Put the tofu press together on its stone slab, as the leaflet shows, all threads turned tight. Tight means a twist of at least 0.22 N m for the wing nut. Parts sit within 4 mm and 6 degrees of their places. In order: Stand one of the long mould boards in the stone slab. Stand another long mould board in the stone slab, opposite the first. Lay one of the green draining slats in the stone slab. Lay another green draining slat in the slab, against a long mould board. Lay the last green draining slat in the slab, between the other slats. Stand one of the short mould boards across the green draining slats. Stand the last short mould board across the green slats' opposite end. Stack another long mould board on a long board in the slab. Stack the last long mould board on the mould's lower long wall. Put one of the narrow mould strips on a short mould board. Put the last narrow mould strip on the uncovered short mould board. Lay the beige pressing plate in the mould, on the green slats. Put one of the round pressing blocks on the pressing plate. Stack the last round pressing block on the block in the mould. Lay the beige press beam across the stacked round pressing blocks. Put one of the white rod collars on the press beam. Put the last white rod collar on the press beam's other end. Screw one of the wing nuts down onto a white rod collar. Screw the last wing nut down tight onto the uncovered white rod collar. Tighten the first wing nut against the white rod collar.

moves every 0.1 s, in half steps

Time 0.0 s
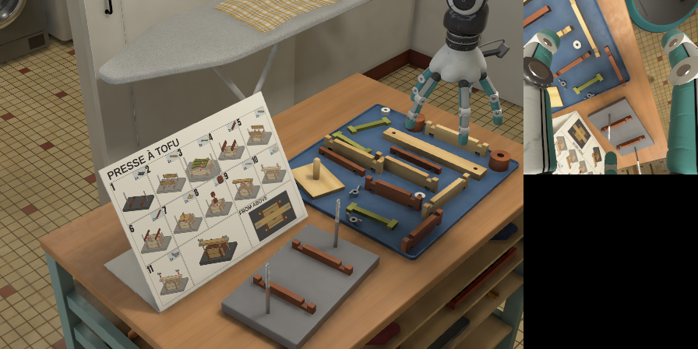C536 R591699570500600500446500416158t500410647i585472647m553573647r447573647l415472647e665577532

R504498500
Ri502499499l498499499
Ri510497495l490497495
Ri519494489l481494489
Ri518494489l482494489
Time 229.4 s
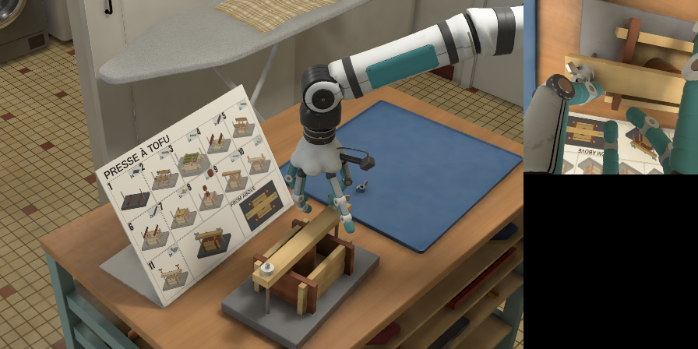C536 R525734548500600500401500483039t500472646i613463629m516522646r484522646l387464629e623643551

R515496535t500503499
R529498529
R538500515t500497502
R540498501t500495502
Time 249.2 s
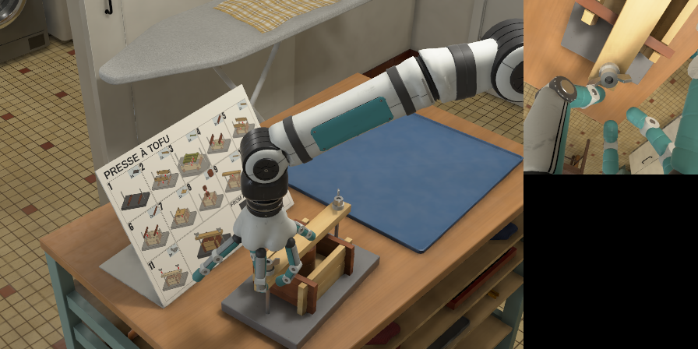C536 R499734495501600500548500412036t500476645i613464629m516522646r484522646l387464629e594634504

R503498524500488502500t500496501
Rt500495501
Rt500495501
Rt500496502
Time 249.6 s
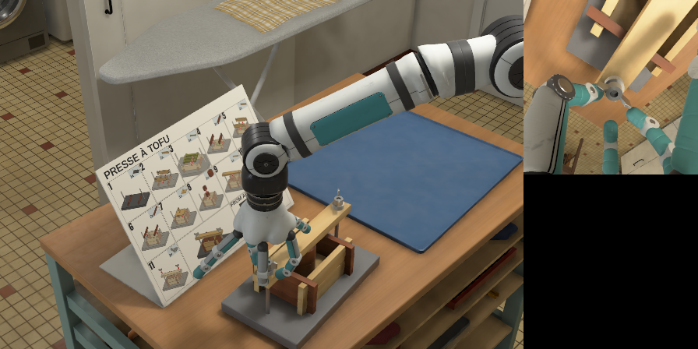C536 R499734498500600500553500415038t500473646i613464629m516522646r484522646l387464629e594634505

R506496504500500500500
R515494517498492500500
R525492527498482500500
R535494523500480500500
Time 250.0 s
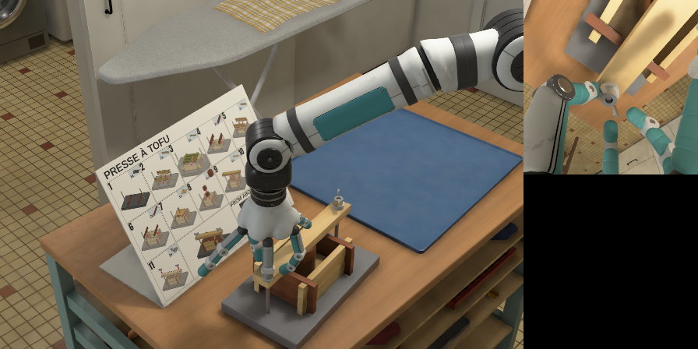C536 R501733501500600499558499419039t500471647i613464629m516522646r484522646l387464629e596631506

R540496511500480500500
R540496497500480500500
R535498485500480500500t500502499
R525498475500480498500
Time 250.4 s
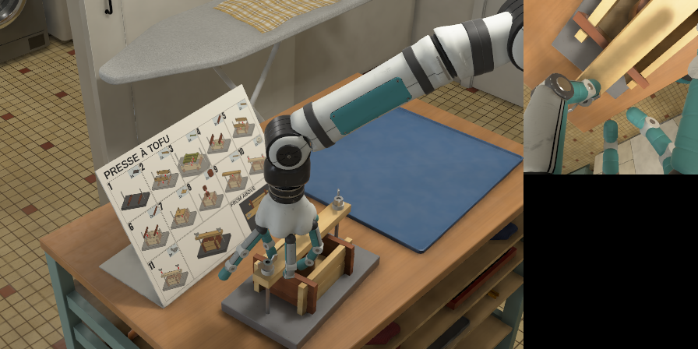C536 R509733501500600499570500429042t500468648i613464629m516522646r484522646l387464629e600624506

R513498470500480498500t500505498
R499498470500478500500t500506498
R487498474500478502500t500506498
R477498483500478500500
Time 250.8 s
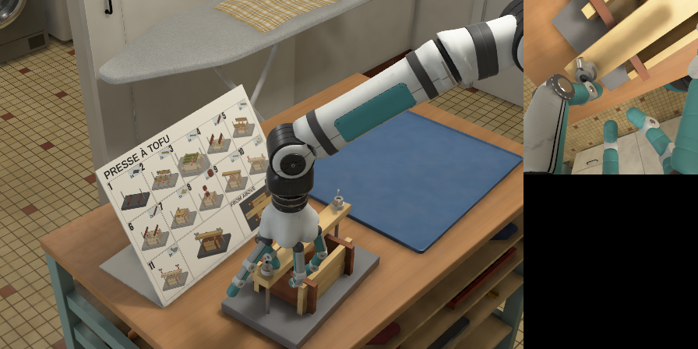C536 R509733496500600500581500441038t500473646i613464629m516522646r484522646l387464629e600625504

R470498495500478500500
R470498511500478500500
R477500525498480500500t500497502
R487500534498480502500t500495502
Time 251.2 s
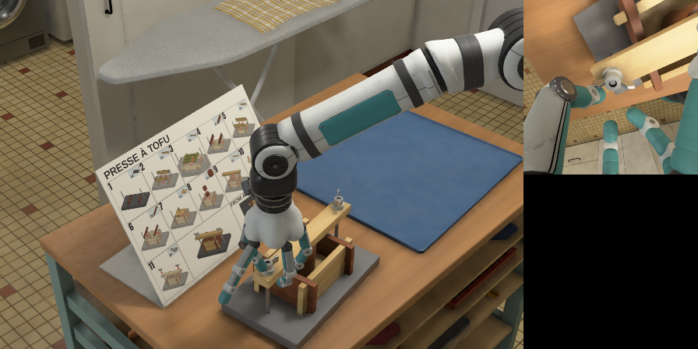C536 R502733497501600500589499455035t500477645i613464629m516522646r484522646l387464629e596631504

R497498540500480502500
R513498538500480500500t500495502
R521498533500480500500t500496502
R517496521t500497501
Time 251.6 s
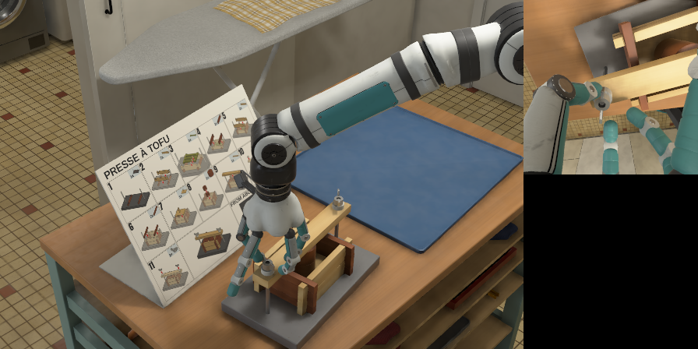C536 R503734504501600499595499470040t500471647i613464629m516522646r484522646l387464629e597629508

hold
R504498500500500500500
Rt500502499
Rm499499500r501499500
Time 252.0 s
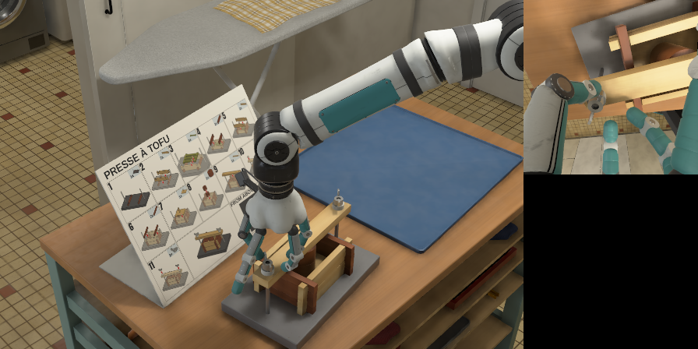C536 R504734505501600499596499471041t500469648i613464629m516522646r484522646l387464629e597628508

R500498498500504500500t500503499m497496500r503497500
R494498496500506500500
R492498496500510502500m497496500r503497500
R494498496500512502500t500502500m499500500r500499500
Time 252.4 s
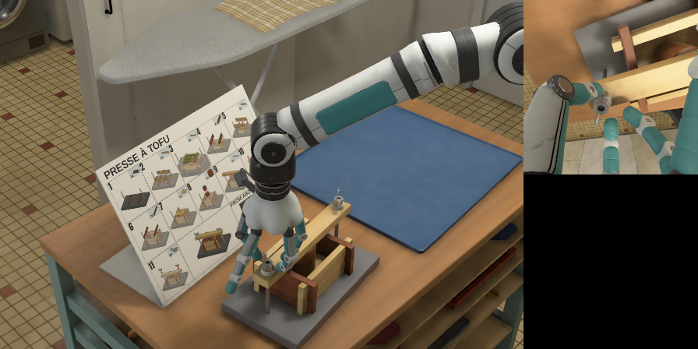C536 R502734505500600499594500465033t500472647i613464629m513518647r487519646l387464629e596630508

R496498496500512500500t500508497i498500502m496496497r503496498l502500502
R496498496502514500500t500501500i500499500m499499500r500499500l500499500
R498498498502534502500t500503500r501498500
R502498498500554502500t500502501i501500499r500500501
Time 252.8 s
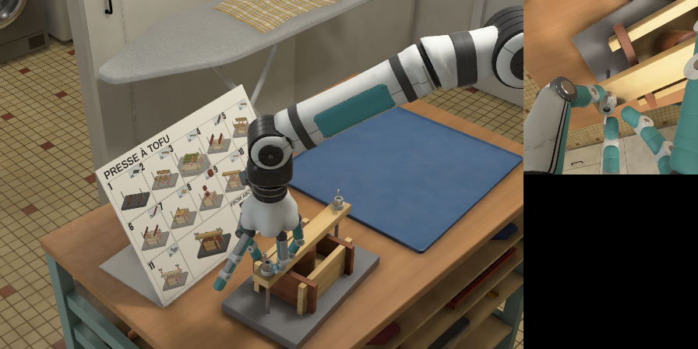C536 R501734504500600500585500447028t500476646i613463629m512517646r489518646l387463629e595631507

R504496498498562500500t500504501
R504496498500564500500t500506497i499501501m496494497r502494498l501501501
R504498498500566500500t500512493i494502505m492489494r505489494l504502504
R504498496500566500500t500512493m492489494r506488494l506502505
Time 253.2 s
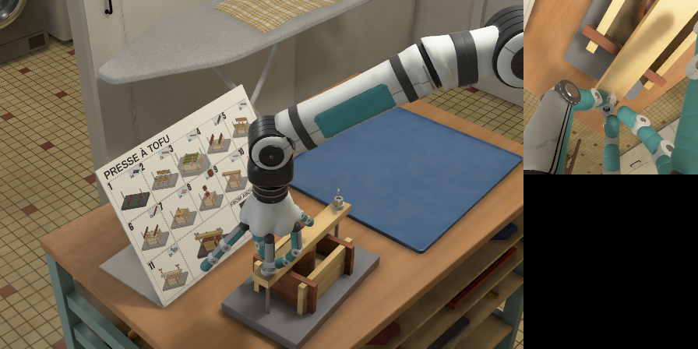C536 R501734503500600500549500413014t500483644i610464632m507510643r492513644l389464631e596631507

R504496498500564500500t500508496i494502505m496494497r504492496l506502505
R504496496500564500500t500505498i494502505r502496498l506502505
R504496496500564500500t500503499i494502505m500500501r501497499l506502505
R504498496500564500500t500502500i494502504m500502502r500498500l506502505
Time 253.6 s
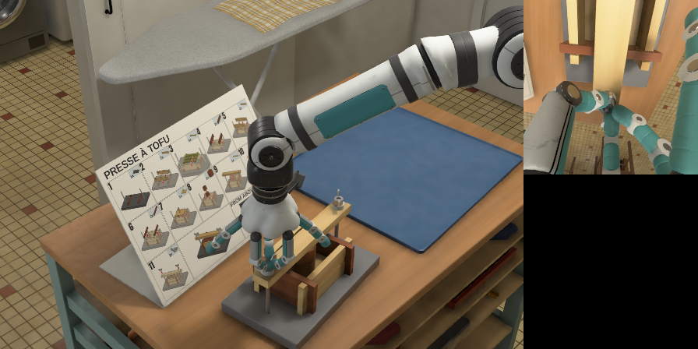C536 R501734502500600500501500400010t500484644i603467637m506507642r493512644l396466637e596631507

R504498496500566500500t500501500i494502504m501503502r499500501l506502504
R502498496500566500500t500499500i494502504m502504502r499501501l503501502
R502498496500564500500t500499500i495502503m502504502r499501501l499500499
R502498496500564500500t500498501i499500500r498501501l499500499
